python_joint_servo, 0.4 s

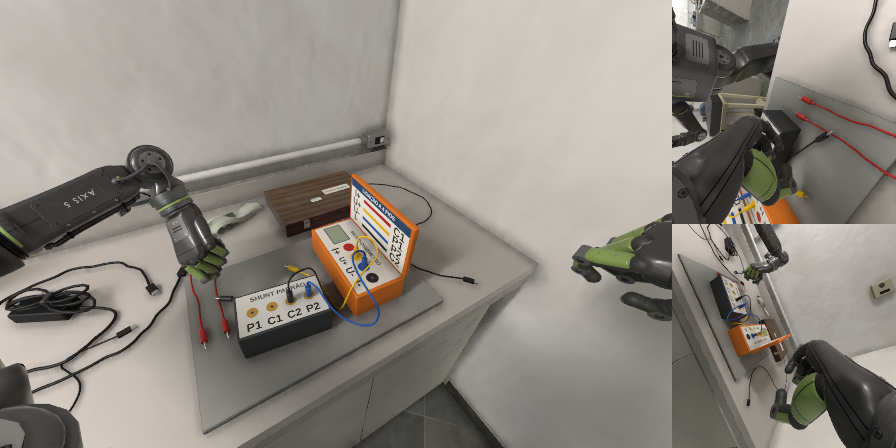R joints 47 47 2 132 -90 94 161, 384 -197 1191, 48 12 -87, 25 93 27, 14, tips 17 27 106, 17 68 108, 6 44 74, -10 40 66, -21 39 60. L joints 66 80 -61 95 -60 96 37, 388 384 1024, 43 -28 -86, 82 51 25, 11, tips 17 -28 107, 17 -66 108, 6 -44 74, -10 -40 66, -21 -39 60. Torso joints 458. Base. Camera 101 29 1439, 74 26 -63, 33 -94 0
right.servo_j([0.817, 0.812, 0.031, 2.298, -1.567, 1.638, 2.801])
right.gripper.move(0.014)
right.move_thumb(0.017, 0.027, 0.106)
right.move_index(0.017, 0.068, 0.108)
right.move_middle(0.006, 0.044, 0.074)
right.move_ring(-0.010, 0.040, 0.066)
right.move_little(-0.021, 0.039, 0.060)
left.servo_j([1.156, 1.404, -1.070, 1.667, -1.044, 1.672, 0.643])
left.gripper.move(0.011)
left.move_thumb(0.017, -0.028, 0.107)
left.move_index(0.017, -0.066, 0.108)
left.move_middle(0.006, -0.044, 0.074)
left.move_ring(-0.010, -0.040, 0.066)
left.move_little(-0.021, -0.039, 0.060)
torso.move(0.458)
base.move(0.000, 0.000, 0.000)

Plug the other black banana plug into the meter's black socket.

right.servo_j([0.818, 0.813, 0.033, 2.300, -1.564, 1.639, 2.805])
right.move_thumb(0.017, 0.026, 0.107)
right.move_index(0.017, 0.067, 0.107)
right.move_middle(0.006, 0.044, 0.073)
right.move_ring(-0.010, 0.040, 0.065)
left.servo_j([1.134, 1.188, -1.226, 1.441, -1.120, 1.886, 0.499])
left.move_index(0.017, -0.065, 0.108)
left.move_ring(-0.010, -0.040, 0.065)
left.move_little(-0.021, -0.039, 0.059)
